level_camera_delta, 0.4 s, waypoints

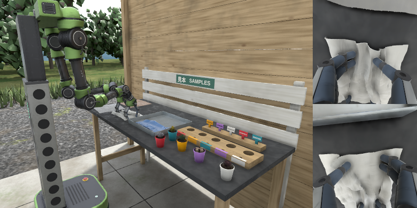R -203 503 1562, -1 100 0, -80 -1 -60, 67, tips 0 -42 146, 12 43 146, -12 41 146. L -302 503 1695, 0 100 0, 81 0 59, 39, tips 0 27 144, 12 -29 146, -12 -29 146. Base. Camera 1320, 0 25 97, 100 1 0

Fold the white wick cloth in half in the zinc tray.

R500503500501500500498t500499500i500495500m500500500 L500505501500500500461t500479494i500522496m500522496 B500500500
